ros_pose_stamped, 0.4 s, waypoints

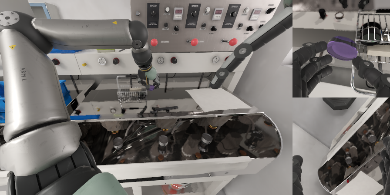R 337 6 284, 0 0 -100, 0 100 0, 126, tips 0 -75 145, 23 74 147, 0 74 147, -23 74 147. L 547 412 93, 52 23 -82, -57 81 -13, 32, tips 0 27 145, 23 -30 147, 0 -23 146, -23 -22 146. Camera 121 61 349, 63 56 -54, 67 -75 0
right_pose: {position: {x: 0.3368, y: 0.0058, z: 0.2843}, orientation: {x: 0.000, y: -1.000, z: 0.001, w: 0.002}}
right_gripper: {position: 0.1261}
right_thumb: {thumb_x: 0.0000, thumb_y: -0.0753, thumb_z: 0.1451}
right_index: {index_x: 0.0230, index_y: 0.0736, index_z: 0.1467}
right_middle: {middle_x: 0.0000, middle_y: 0.0736, middle_z: 0.1467}
right_ring: {ring_x: -0.0230, ring_y: 0.0736, ring_z: 0.1467}
left_pose: {position: {x: 0.5474, y: 0.4122, z: 0.0929}, orientation: {x: -0.303, y: 0.905, z: 0.029, w: 0.298}}
left_gripper: {position: 0.0322}
left_thumb: {thumb_x: 0.0000, thumb_y: 0.0274, thumb_z: 0.1446}
left_index: {index_x: 0.0230, index_y: -0.0305, index_z: 0.1470}
left_middle: {middle_x: 0.0000, middle_y: -0.0225, middle_z: 0.1461}
left_ring: {ring_x: -0.0230, ring_y: -0.0215, ring_z: 0.1455}

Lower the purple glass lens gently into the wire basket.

right_pose: {position: {x: 0.3370, y: 0.0063, z: 0.2844}, orientation: {x: 0.000, y: -1.000, z: 0.000, w: 0.001}}
left_pose: {position: {x: 0.4782, y: 0.4743, z: 0.0906}, orientation: {x: -0.349, y: 0.884, z: 0.064, w: 0.304}}
left_gripper: {position: 0.0180}
left_thumb: {thumb_x: 0.0000, thumb_y: 0.0196, thumb_z: 0.1427}
left_index: {index_x: 0.0230, index_y: -0.0194, index_z: 0.1450}
left_middle: {middle_x: 0.0000, middle_y: -0.0199, middle_z: 0.1456}
left_ring: {ring_x: -0.0230, ring_y: -0.0220, ring_z: 0.1455}
